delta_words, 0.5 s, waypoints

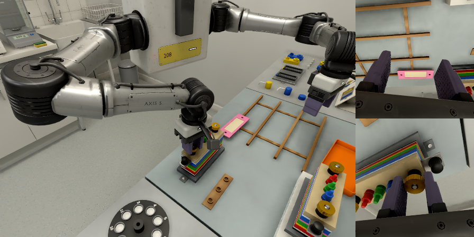R 44 439 431, 0 100 0, -82 0 -57, 29. L 417 340 498, 0 100 0, -82 0 -58, 68. Base. Camera 1418, 0 62 79, 100 0 0

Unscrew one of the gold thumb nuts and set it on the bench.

R right 0 ccw 58 open 15 L right 0 B500500500
